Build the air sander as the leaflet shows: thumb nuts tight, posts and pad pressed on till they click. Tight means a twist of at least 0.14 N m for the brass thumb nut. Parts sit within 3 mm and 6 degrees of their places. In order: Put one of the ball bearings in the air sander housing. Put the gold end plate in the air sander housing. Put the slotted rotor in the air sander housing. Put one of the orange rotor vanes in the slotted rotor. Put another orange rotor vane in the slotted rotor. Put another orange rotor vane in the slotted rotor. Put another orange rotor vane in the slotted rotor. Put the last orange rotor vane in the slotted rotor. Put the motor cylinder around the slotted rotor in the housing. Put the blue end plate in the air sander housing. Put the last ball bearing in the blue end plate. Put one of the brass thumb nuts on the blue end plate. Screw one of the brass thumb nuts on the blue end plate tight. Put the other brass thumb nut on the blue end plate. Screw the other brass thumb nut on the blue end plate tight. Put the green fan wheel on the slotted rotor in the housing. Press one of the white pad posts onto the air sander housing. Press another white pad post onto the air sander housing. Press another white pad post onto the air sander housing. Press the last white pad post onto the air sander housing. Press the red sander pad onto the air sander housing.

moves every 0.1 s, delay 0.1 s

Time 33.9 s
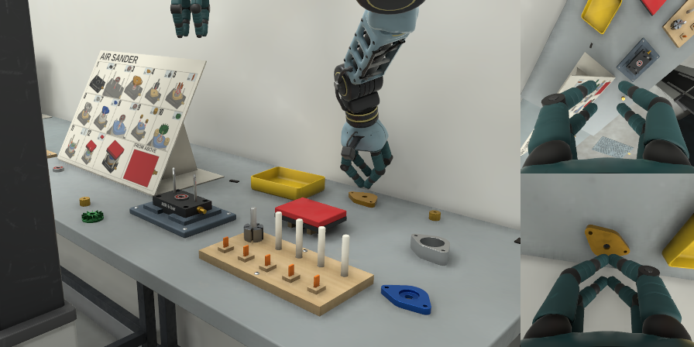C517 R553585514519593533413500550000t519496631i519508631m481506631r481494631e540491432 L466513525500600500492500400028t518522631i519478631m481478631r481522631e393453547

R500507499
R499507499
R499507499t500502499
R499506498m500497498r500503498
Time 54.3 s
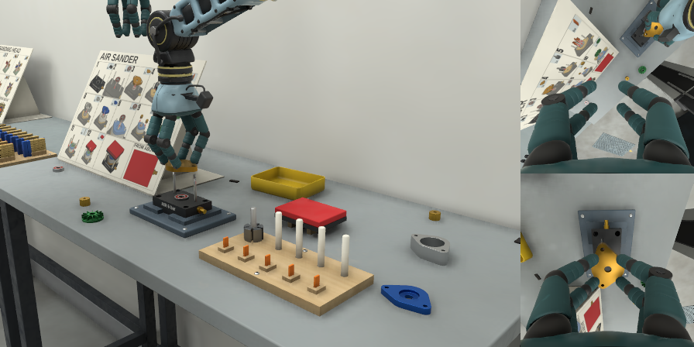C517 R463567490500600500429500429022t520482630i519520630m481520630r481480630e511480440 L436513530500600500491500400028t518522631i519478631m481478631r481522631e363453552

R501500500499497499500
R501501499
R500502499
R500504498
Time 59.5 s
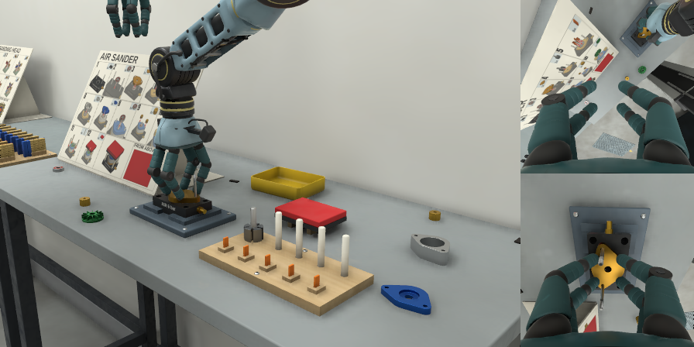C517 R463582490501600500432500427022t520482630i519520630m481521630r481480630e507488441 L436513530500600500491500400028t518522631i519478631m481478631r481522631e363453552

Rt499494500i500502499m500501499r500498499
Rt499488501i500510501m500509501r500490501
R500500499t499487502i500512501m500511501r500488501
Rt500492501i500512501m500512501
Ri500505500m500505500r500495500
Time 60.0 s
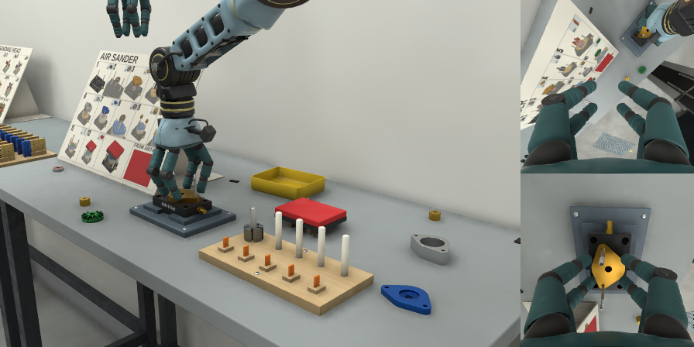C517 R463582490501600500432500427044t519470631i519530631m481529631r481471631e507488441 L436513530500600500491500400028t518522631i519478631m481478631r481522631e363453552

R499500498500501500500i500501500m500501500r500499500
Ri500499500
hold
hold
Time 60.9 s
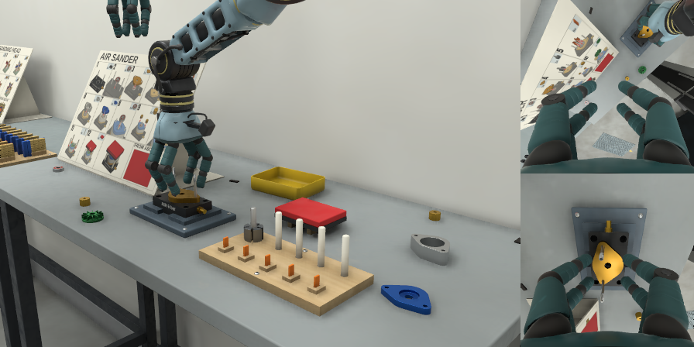C517 R463576490501600500431500427037t519473631i519527631m481527631r481474631e509485440 L436513530500600500491500400028t518522631i519478631m481478631r481522631e363453552

R508461488500485500500t500504501i500496501m500496501r500503501
R517469478500474500500t500502502i500500502m500501502r500500502
R525478468500464500500t500507498i500488497m500488497r500511497
R531488460499456500500t500519492i500471487m500471487r500529487e525473466
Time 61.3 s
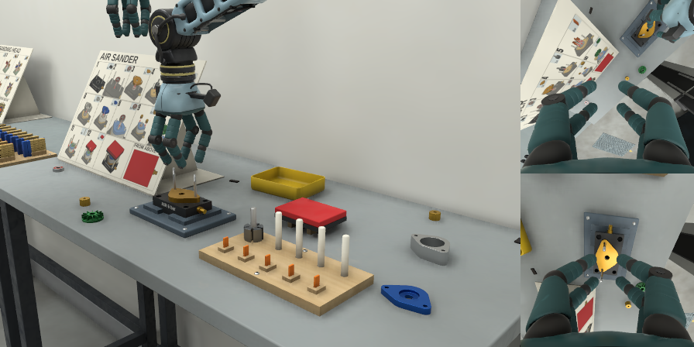C517 R466564486501600501446501416024t519480631i519520631m481520631r481480631e516477435 L436513530500600500491500400028t518522631i519478631m481478631r481522631e363453552

R534494456499451500500t499500500i500501500m500501500r500499500e523474463
R535498455499448500500t500495502m500509503r500491503e520474462
R534499455499447500500t500491504
R534499455499447500500e515486451
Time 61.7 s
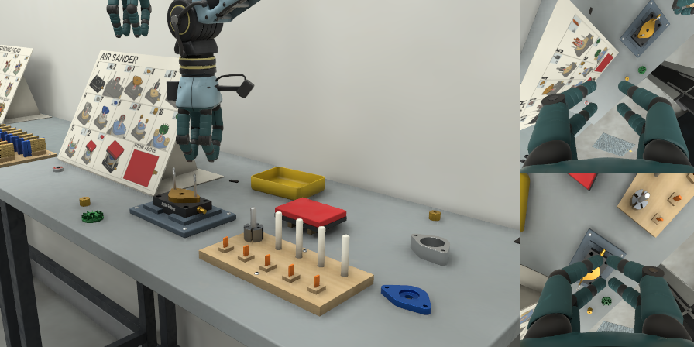C517 R477562473500600501497501400014t519483630i519514629m481515630r481485629e523468422 L436513530500600500491500400028t518522631i519478631m481478631r481522631e363454552

R534501455499448500500e512496443
R532505457499453500500r500499501e508505440
R529512461499459500500e503511446
R522519471499469500500e500512464
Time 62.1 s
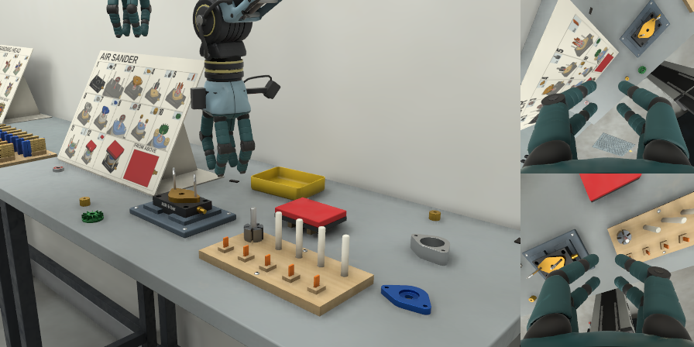C517 R488563459500600501551501414021t519481631i519518631m481518631r481481631e526468403 L436513530500600500491500400028t518522631i519478631m481478631r481522631e363453552

R514524481500479500500e497516481
R507522491500488499500e497516492
R502517497e498513497
R500509499e498509500
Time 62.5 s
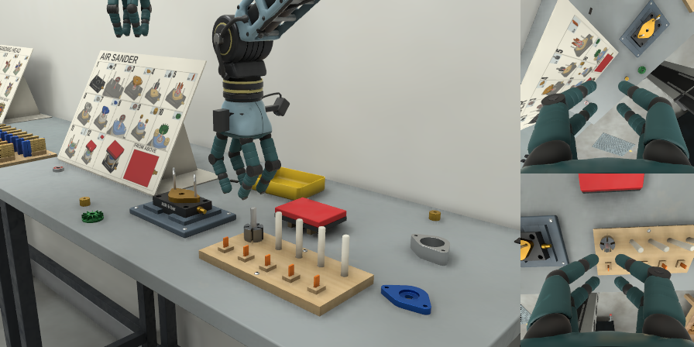C517 R493570453500600500570500429021t519481631i519519631m481518631r481481631e525473398 L436513530500600500491500400028t518522631i519478631m481478631r481522631e363453552

hold
hold
R499500499
hold
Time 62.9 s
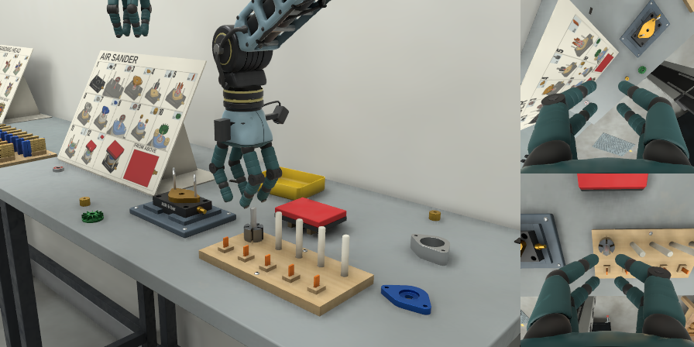C517 R493572453500600500571500430021t519481631i519519631m481518631r481481631e525474398 L436513530500600500491500400028t518522631i519478631m481478631r481522631e363453552

hold
hold
hold
R499500500
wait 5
R499499499
hold
hold
R499509499
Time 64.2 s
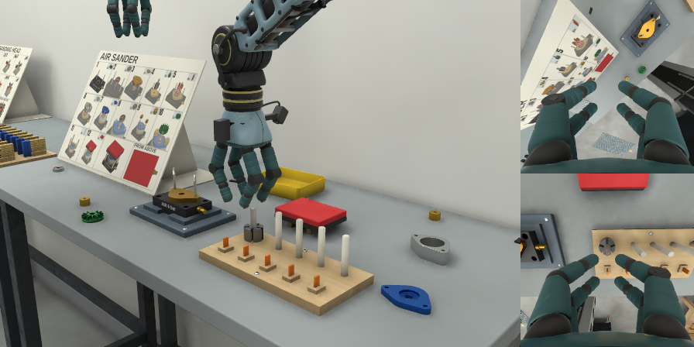C517 R493572453500600500571500429021t519481631i519519631m481518631r481481631e525474398 L436513530500600500491500400028t518522631i519478631m481478631r481522631e363453552

R499518498
R498522498
R498519499500500501500
R499512499
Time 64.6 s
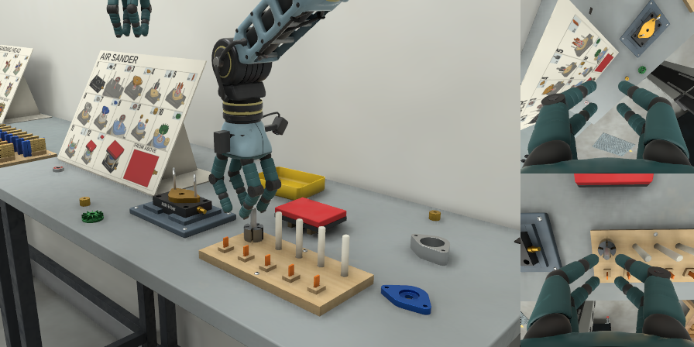C517 R493578453500600500571500429021t519481631i519519631m481518631r481481631e524477400 L436513530500600500491500400028t518522631i519478631m481478631r481522631e363453552

hold
hold
Rt500505500i500496500m500496500r500506500
R499500499
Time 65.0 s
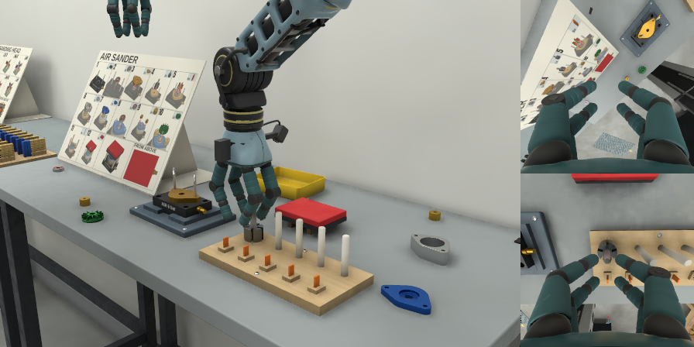C517 R493579453499600500571500429020t519482631i519518631m481518631r481482631e524478401 L436513530500600500491500400028t518522631i519478631m481478631r481522631e363453552

Rt500505500m500496500r500506500
Rt500505500i500496500m500496500r500506500
Rt500505500i500496500m500496500r500506500
Rt500505500m500496500r500506500
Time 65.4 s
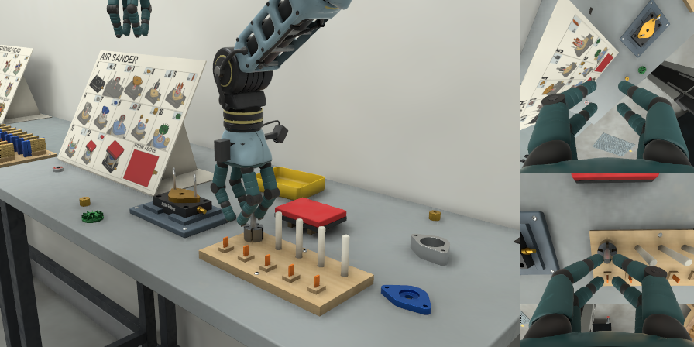C517 R493580453499600500571500429009t519489631i519513631m481513631r481489631e524478401 L436513530500600500491500400028t518522631i519478631m481478631r481522631e363453552

Rt500500499i500496501m500496501r500506500
Rt500499499i500501500m500496500
Rm500495500r500504500
Rm500494500
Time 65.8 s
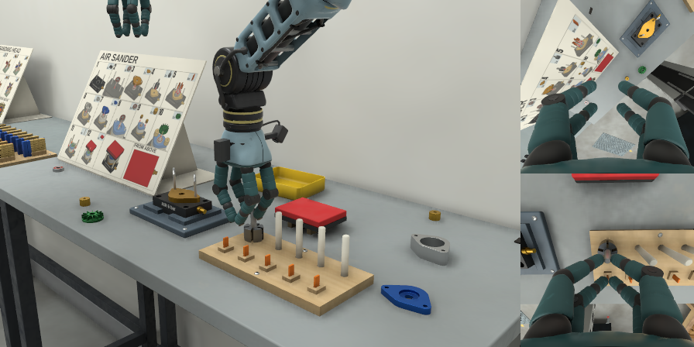C517 R493579453500600500571500429009t519488631i519513631m481509631r481494632e524478401 L436513530500600500491500400028t518522631i519478631m481478631r481522631e363453552

Rt500503499i500493498m500495498r500506497
Rt500507497i500486495m500489494r500512493
Rt500511495i500482492m500485491r500517490
Rt500509497i500486495m500487493r500514493
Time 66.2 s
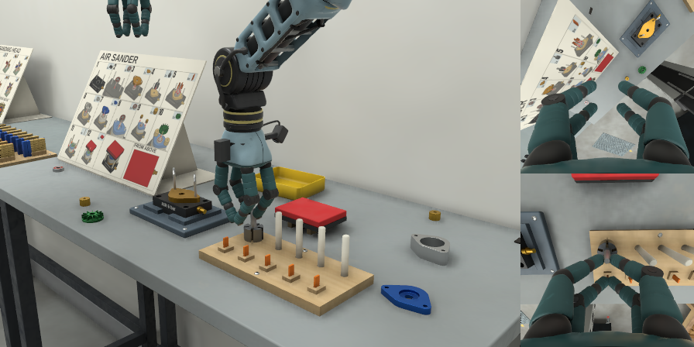C517 R493580453499600500571500429005t519489630i519510630m481507631r481496631e524478401 L436513530500600500491500400028t518522631i519478631m481478631r481522631e363453552

hold
Ri500487494r500513493
Rt500509496m500487493
Ri500486493r500514492
Rm500486493
Ri500485493
Rt500509496r500515492
R499496499
R500489499
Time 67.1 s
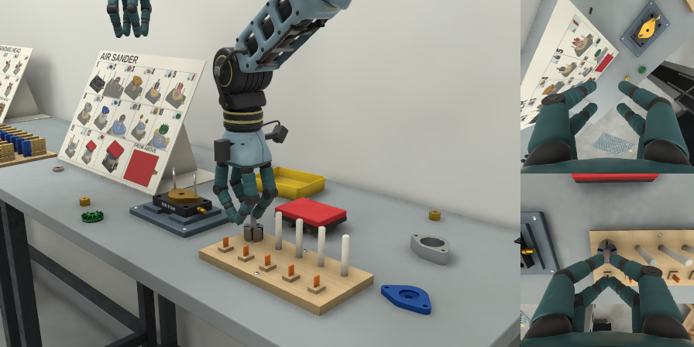C517 R493580453499600500571500429004t519490630i519510631m481507630r481496630e524478401 L436513530500600500491500400028t518522631i519478631m481478631r481522631e363453552

R499478500
R498465501
R494455504
R488450510
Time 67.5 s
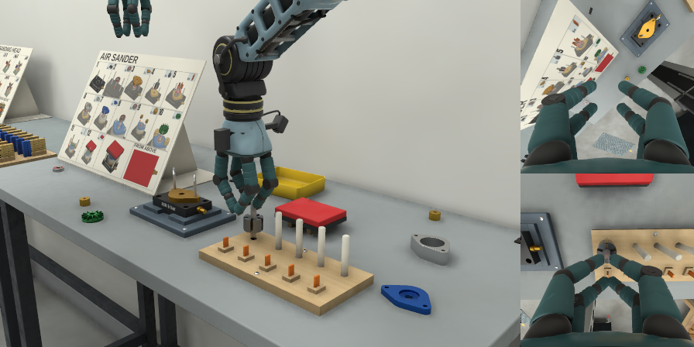C517 R492572453500600500571501429004t519490630i519510631m481507630r481496630e525474397 L436513530500600500491500400028t518522631i519478631m481478631r481522631e363453552

R480454517e503483515
R472464526
R464475535
R457484542
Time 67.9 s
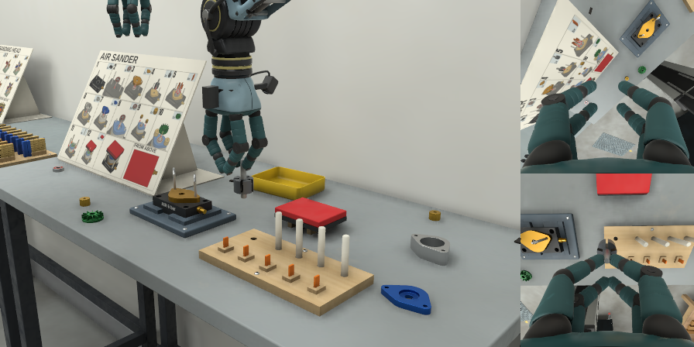C517 R486558459500600500571500429004t519490630i519510631m481507630r481496630e526470405 L436513530500600500491500400028t518522631i519478631m481478631r481522631e363453552

R452489546
R450492548500500499500
R451495546
R455499541e474508557
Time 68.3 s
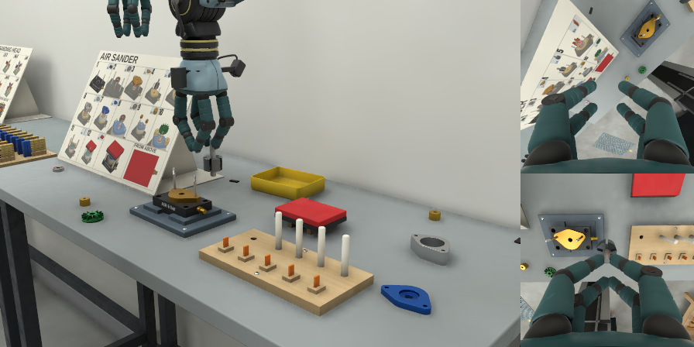C517 R471555474500600499571499430004t519490630i519510631m481507630r481496630e520474426 L436513530500600500491500400028t518522631i519478631m481478631r481522631e363453552

R464506533e476510543
R475515524
R485524514
R493530506
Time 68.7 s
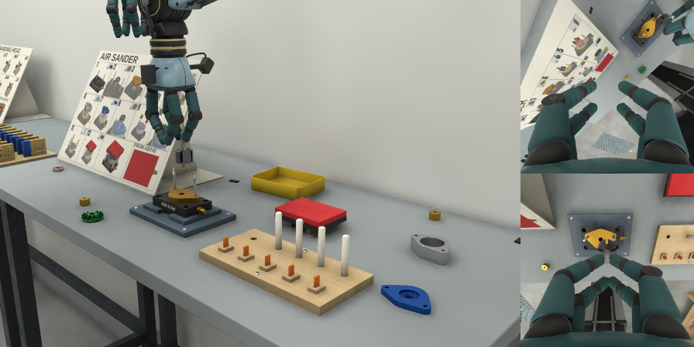C517 R460557485501600499571499429004t519490630i519510631m481507630r481496630e513477439 L436513530500600500491500400028t518522631i519478631m481478631r481522631e363453552

R498528501
R501522499
R500514498
hold
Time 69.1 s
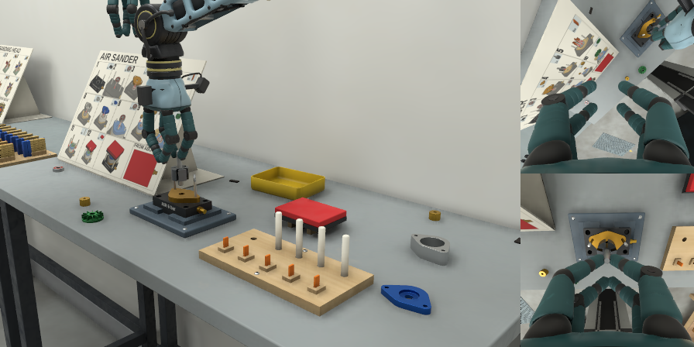C517 R459566487501600499571499430004t519490630i519510631m481507630r481496630e511482440 L436513530500600500491500400028t518522631i519478631m481478631r481522631e363453552

R500502498
hold
hold
hold
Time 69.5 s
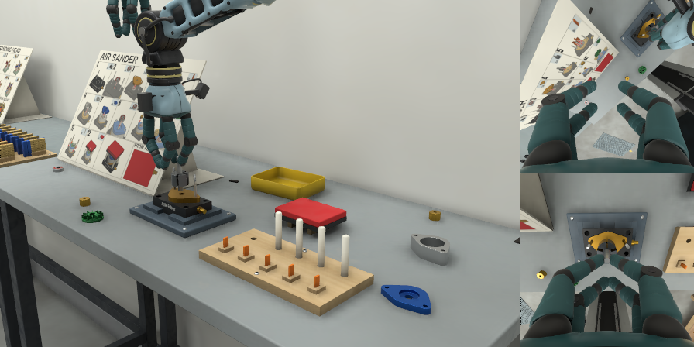C517 R459567486501600500571499429004t519490630i519510631m481507630r481496630e511482439 L436513530500600500491500400028t518522631i519478631m481478631r481522631e363453552

hold
R501499498
hold
hold
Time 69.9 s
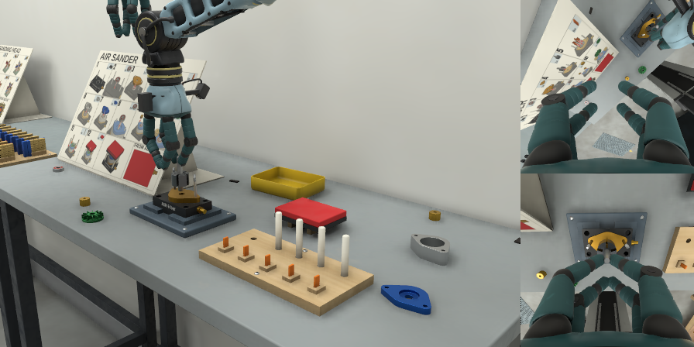C517 R459567486501600500571499429004t519490630i519510631m481507630r481496630e511482439 L436513530500600500491500400028t518522631i519478631m481478631r481522631e363453552

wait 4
R500500498
R499500498500499500500
R499501498500499499500
R499501498
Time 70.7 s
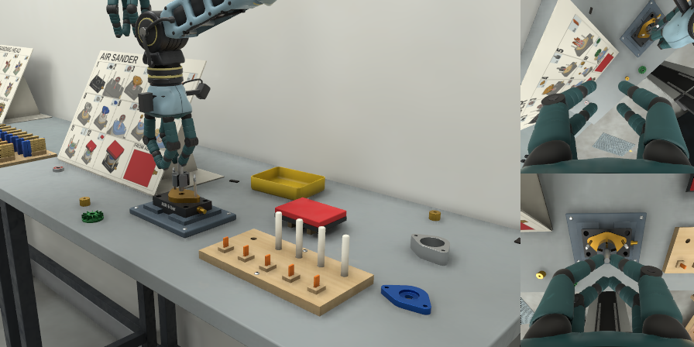C517 R459567486501600500571499430004t519490630i519510631m481507630r481496630e511482439 L436513530500600500491500400028t518522631i519478631m481478631r481522631e363453552

R500503498
R500504498
R500506499
R500507499
